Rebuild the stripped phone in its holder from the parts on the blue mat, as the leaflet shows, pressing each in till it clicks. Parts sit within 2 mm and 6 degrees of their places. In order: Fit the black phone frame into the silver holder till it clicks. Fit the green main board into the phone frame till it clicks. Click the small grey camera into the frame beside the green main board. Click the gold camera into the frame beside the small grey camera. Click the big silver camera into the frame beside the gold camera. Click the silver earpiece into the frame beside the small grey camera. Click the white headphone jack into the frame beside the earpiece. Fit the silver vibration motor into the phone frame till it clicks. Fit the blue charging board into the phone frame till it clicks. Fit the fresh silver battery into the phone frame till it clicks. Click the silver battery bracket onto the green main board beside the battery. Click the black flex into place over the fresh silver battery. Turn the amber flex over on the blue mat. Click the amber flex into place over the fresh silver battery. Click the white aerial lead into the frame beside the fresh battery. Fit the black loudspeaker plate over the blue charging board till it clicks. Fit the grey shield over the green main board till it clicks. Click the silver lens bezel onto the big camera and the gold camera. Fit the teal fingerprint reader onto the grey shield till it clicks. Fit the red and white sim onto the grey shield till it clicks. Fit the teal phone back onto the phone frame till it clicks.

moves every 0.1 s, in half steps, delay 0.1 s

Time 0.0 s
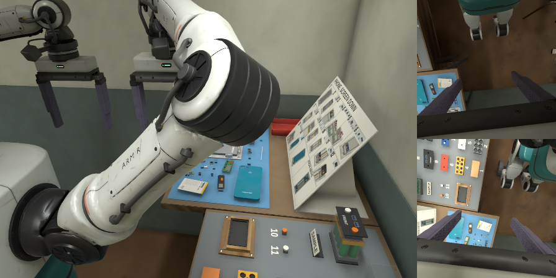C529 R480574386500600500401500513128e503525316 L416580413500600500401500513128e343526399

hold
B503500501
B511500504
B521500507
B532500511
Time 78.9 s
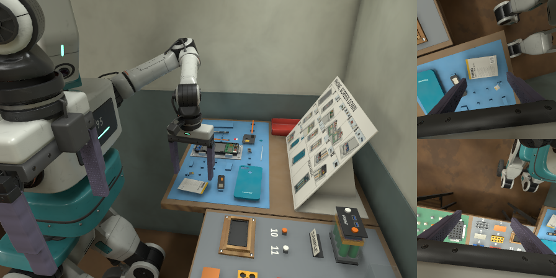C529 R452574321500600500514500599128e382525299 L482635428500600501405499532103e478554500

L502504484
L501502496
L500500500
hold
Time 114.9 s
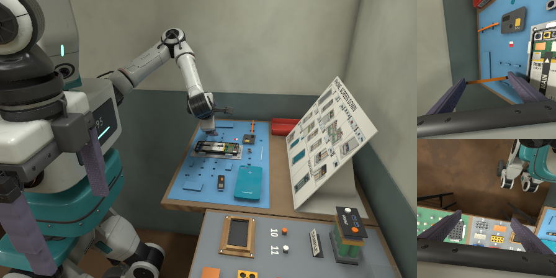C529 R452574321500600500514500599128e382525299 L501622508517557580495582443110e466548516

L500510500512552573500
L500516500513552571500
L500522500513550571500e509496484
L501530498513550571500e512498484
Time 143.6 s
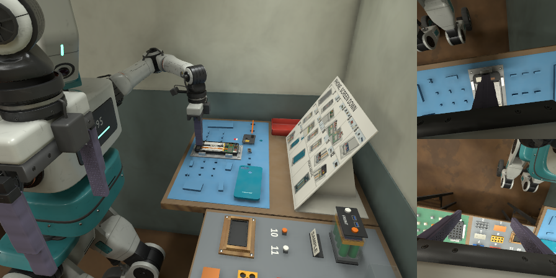C529 R452574321500600500514500599128e382524299 L486635482500600500517500599000e441570542

L499512502
L500516500
L500518500
L499518502
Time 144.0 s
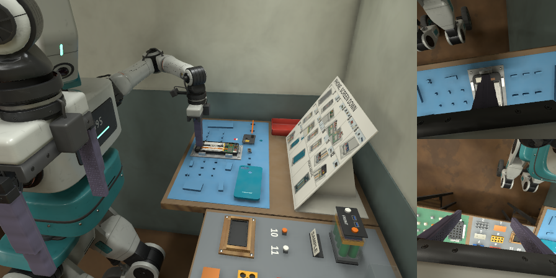C529 R451574321500600500514500599128e382524299 L486637482500600500517500599000e440570542

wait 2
L499504502
L502490501499498502540
L517484507500484500540
L539486514500464500540
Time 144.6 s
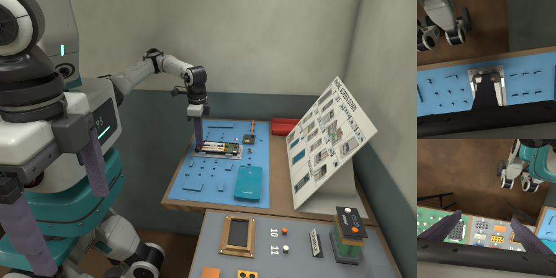C529 R452574322500600500514500599128e382525299 L486635483500600500515500599000e441570542

L567490524500442500540e525480486
L585490532500426500540e530474482
L593492535501418498527
L594498533501416498500
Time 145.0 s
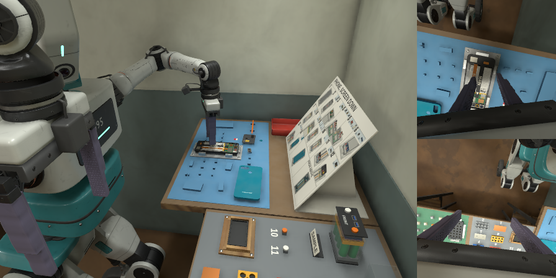C529 R452574321500600500514500599128e382525299 L499633487499600500475500597063e446566539

L596504535501416498500
L596508535501416498500
L590512533501420498500e546488464
L582514530500428497500
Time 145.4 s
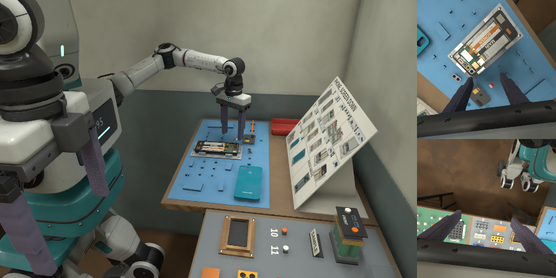C529 R452574321500600500514500599128e382525299 L520634494499600500422499562069e456563532

L562514523501446498500
L539512514501466498500
L520504507501484498500
hold
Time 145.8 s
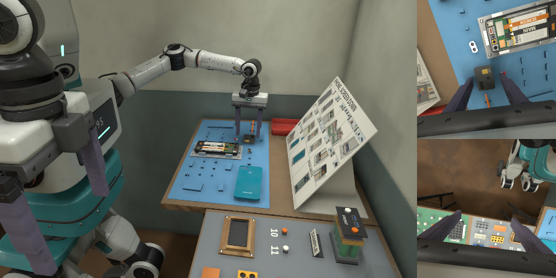C529 R452574321500600500514500599128e382525299 L535637499499600500403499523069e465563525

L500500500500500497500
hold
hold
L500512500
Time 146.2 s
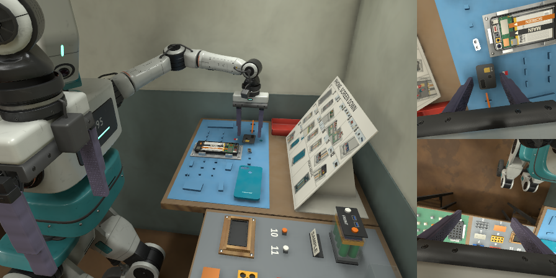C529 R452574322500600500514500599128e382525299 L535637499500600500403500522069e464563525

L500522500
L500520500
L500512500
L500506500
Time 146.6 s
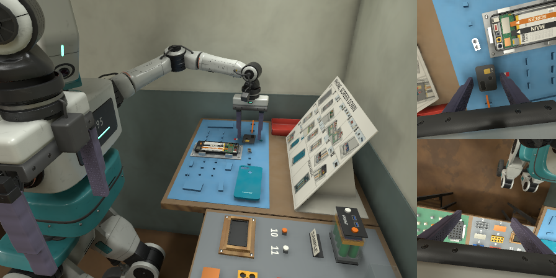C529 R452574322500600500514500599128e382525299 L535640499500600500403500523069e465564525

hold
hold
L500500500500500500478
hold
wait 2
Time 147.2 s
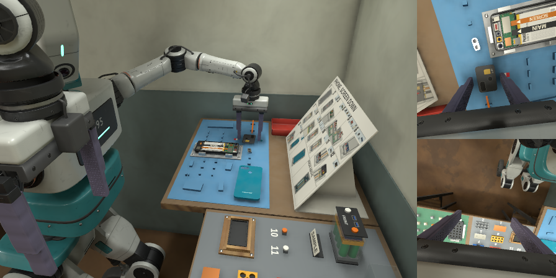C529 R452574321500600500514500599128e382525299 L535641499500600500403500523069e465565525

hold
hold
L500496500
L500486500
L493478493500498500500
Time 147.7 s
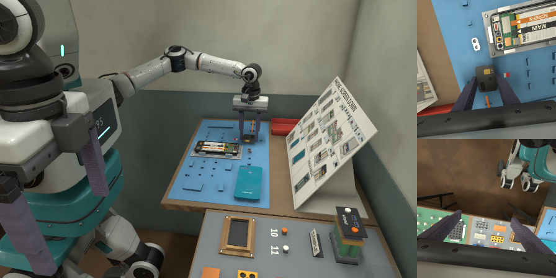C529 R452574321500600500514500599128e382525299 L535640499500600500403500523048e465564525

L480478476
L466482458500498500500
L450488439500496500500e483484510
L443496429502494501500
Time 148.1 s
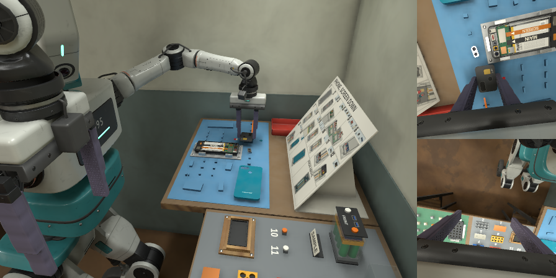C529 R452574321500600500514500599128e382525299 L531636494500600500402501521048e463563527

L443500429500494503500
L452502441499496502500
L466504461
L481502479
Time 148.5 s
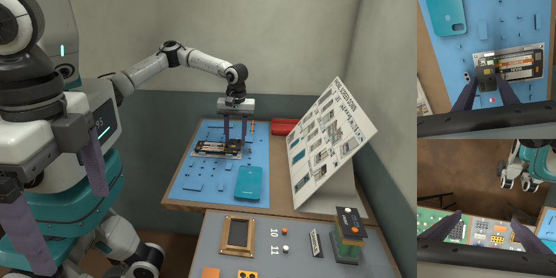C529 R452574321500600500514500599128e382525299 L518636480500600501402500517048e461560527

L494502491
L500500497
L500500500
hold
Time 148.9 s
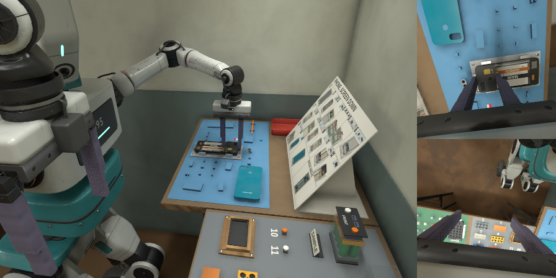C529 R452574321500600500514500599128e382525299 L516636477500600500402500517048e461560527

L500502500
L500506500
L500506500500498500505
L500504500
hold
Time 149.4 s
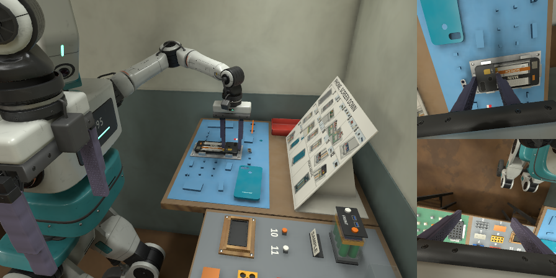C529 R452574322500600500514500599128e382525299 L516637477500600500401500517048e461560527

L500500500
hold
hold
L500498500
L500492500
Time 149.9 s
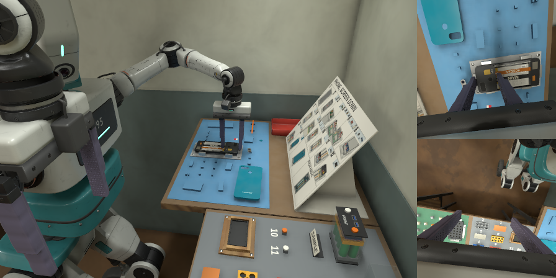C529 R452574321500600500514500599128e382525299 L516637477500600500401500516053e461561527

L500490500500500500460
L500496500500500500460
L500500500500500500460
L500500500500500500460
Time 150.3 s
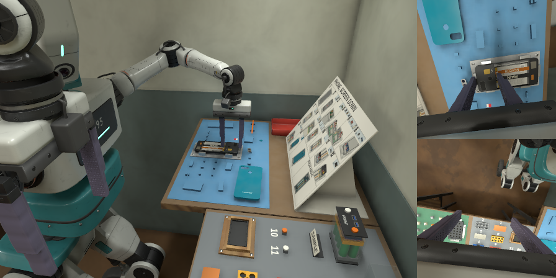C529 R452574321500600500514500599128e382525299 L516635477500600500401500516052e461560527

L500500500500500500470
hold
hold
hold
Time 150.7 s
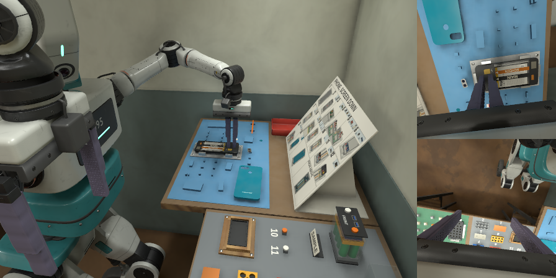C529 R452574321500600500514500599128e382525299 L516636477500600500401500516000e461560527

L500504500
L500512500
L500516500
L499520502
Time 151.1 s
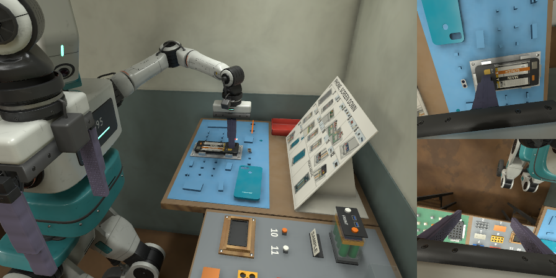C529 R452574321500600500514500599128e382525299 L516636477500600500401500516000e461561527

L499526502
L499532502
L499536502
hold
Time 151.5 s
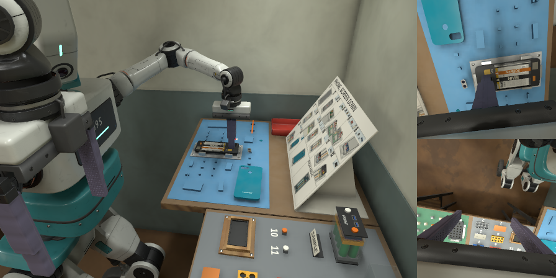C529 R451574321500600500514500599128e382525299 L516637477501600500401501516000e461561528

hold
L499512502
L502492501500500503526e500490497
L519486501499498502500e507488490
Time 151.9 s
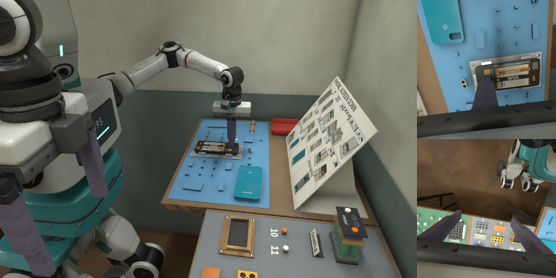C529 R452574321500600500514500599128e382525299 L516637477500600500401500516000e461561528

L537488500498492499500e518492481
L557498499500488500500e533496467
L569502500501486498500e539496459
L557502499501488498500
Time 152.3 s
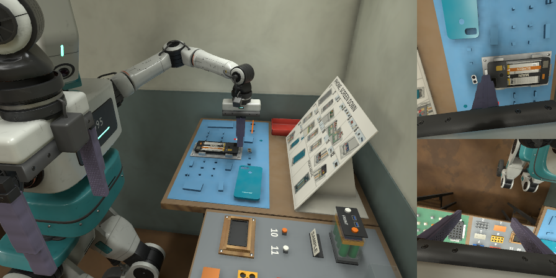C529 R452574321500600500514500599128e382525299 L526635477499600500400499510000e465559523

L537502500500492500500
L520506500
L506510499
L500508500
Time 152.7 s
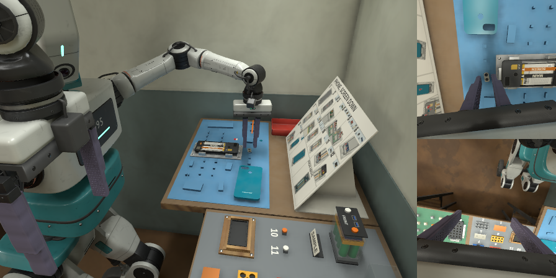C529 R452574321500600500514500599128e382525299 L533636477499600500400499505026e470560517

hold
hold
hold
L500510500
L500520500
